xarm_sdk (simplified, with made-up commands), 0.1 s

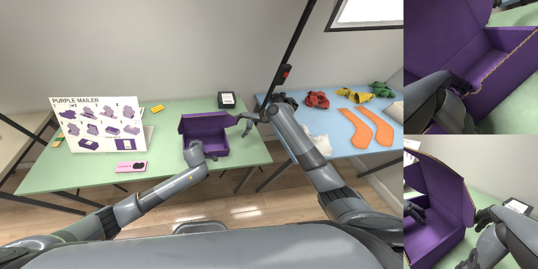R 570 -231 116, -18 42 -89, 90 44 3, 77, tips 17 1 124, 28 95 124, 6 93 125, -17 93 121. L 492 -16 16, 4 0 -100, -100 7 -4, 96, tips 17 9 123, 29 -102 125, 6 -104 124, -18 -103 121. Base. Head -4 52. Camera 122 -6 662, 62 -4 -79, -7 -100 0
right.set_servo_cartesian([570.0, -231.3, 115.5, 178.1, -27.4, 117.2])
right.set_gripper_position(679)
right.move_thumb(16.5, 0.8, 123.8)
right.move_index(28.0, 95.5, 124.3)
right.move_middle(5.6, 92.5, 124.5)
right.move_ring(-16.7, 92.8, 121.0)
left.set_servo_cartesian([491.6, -15.9, 16.1, -177.6, 0.4, -94.0])
left.set_gripper_position(846)
left.move_thumb(17.2, 9.0, 122.9)
left.move_index(28.7, -102.4, 124.7)
left.move_middle(5.6, -103.8, 124.4)
left.move_ring(-17.6, -103.1, 121.3)
base.move(0.0, 0.0, 0.0)
head.move(-4.1, 52.0)

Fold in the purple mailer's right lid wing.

right.set_servo_cartesian([549.7, -219.2, 111.4, 177.1, -26.9, 121.7])
right.set_gripper_position(719)
right.move_thumb(16.6, -1.9, 123.8)
right.move_index(27.9, 96.5, 124.5)
right.move_middle(5.6, 95.4, 124.5)
right.move_ring(-16.6, 95.8, 121.0)
left.set_servo_cartesian([490.9, -14.6, 5.0, -180.1, 0.2, -94.3])
left.set_gripper_position(849)
left.move_thumb(17.1, 8.9, 122.9)
left.move_index(28.7, -101.9, 124.8)
left.move_middle(5.6, -107.2, 125.5)
left.move_ring(-18.0, -102.5, 121.2)
